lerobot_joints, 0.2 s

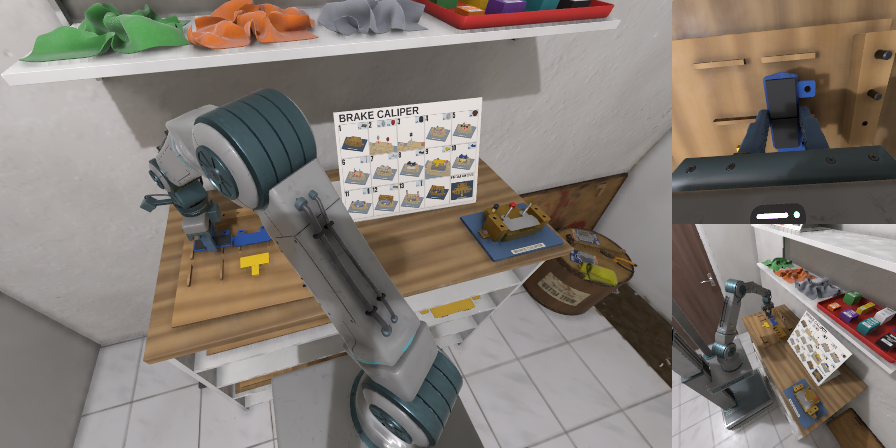R joints -36 34 -1 92 1 53 -53, 507 319 48, 1 0 -100, 100 -3 1, 35. Torso joints 462. Base. Head -15 49. Camera -1 130 611, 64 -17 -75, -26 -96 0
{"j1.pos": -36.2, "j2.pos": 33.7, "j3.pos": -1.0, "j4.pos": 92.4, "j5.pos": 0.7, "j6.pos": 53.4, "j7.pos": -53.5, "grip.pos": 32, "t1.pos": 461.7, "forward.pos": 0.0, "left.pos": 0.0, "turn_left.pos": 0.0, "pan.pos": -15.2, "tilt.pos": 48.6}

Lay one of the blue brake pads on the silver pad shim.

{"j1.pos": -32.1, "j2.pos": 27.9, "j3.pos": -1.0, "j4.pos": 100.1, "j5.pos": 0.6, "j6.pos": 51.8, "j7.pos": -57.5, "grip.pos": 0, "t1.pos": 461.7, "forward.pos": 0.1, "left.pos": 0.1, "turn_left.pos": 0.0, "pan.pos": -15.1, "tilt.pos": 48.6}
